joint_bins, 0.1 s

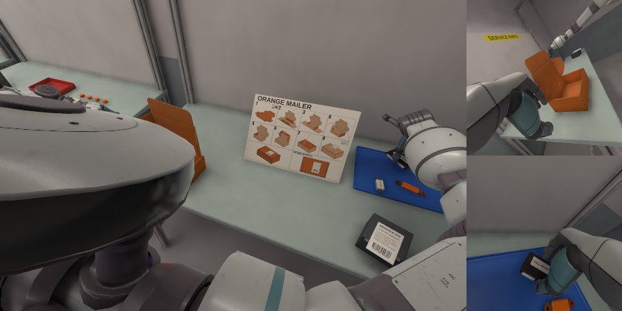R joints 106 50 -80 61 50 -67 64, 940 -572 78, 0 0 -100, 71 -70 0, 51, tips 22 20 153, 30 91 155, 5 91 154. L joints 66 92 -49 81 158 -72 -95, 583 622 166, 18 -38 -91, -39 82 -42, 44, tips 21 -25 153, 30 -90 154, 6 -90 154. Torso joints 408. Base. Camera 66 -197 772, 64 29 -71, 38 -92 -3

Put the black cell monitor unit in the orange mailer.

129 129 127 129 128 128 129 77 128 128 128 128 128 128 128 128 128 128 128 128 128 129 128 127 95 128 128 128 128 128 128 128 128 128 128 128 128 128
